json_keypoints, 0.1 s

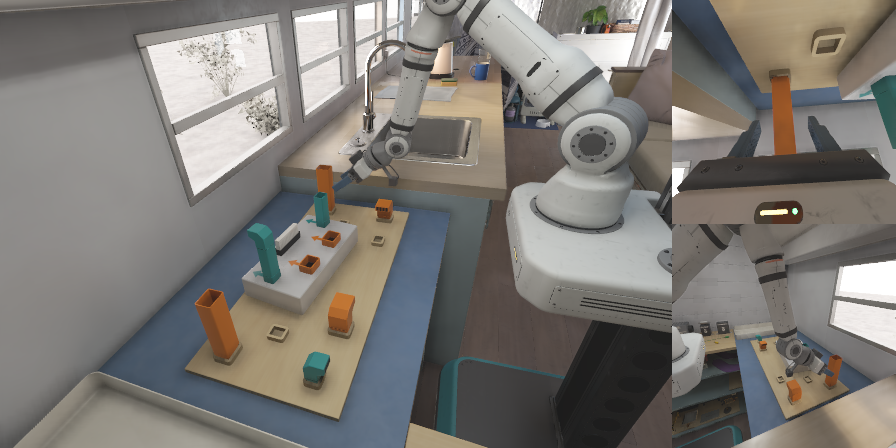R 630 -214 130, 78 -3 -63, 4 100 0, 67. Camera 315 735 628, 28 -79 -55, -95 -30 -6
{"arm": {"points": [536.2, -209.6, 205.1, 627.8, -257.2, 129.9, 631.6, -169.9, 130.0]}}

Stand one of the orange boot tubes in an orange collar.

{"arm": {"points": [559.7, -212.5, 190.8, 651.7, -259.3, 115.6, 654.7, -172.0, 115.7]}}
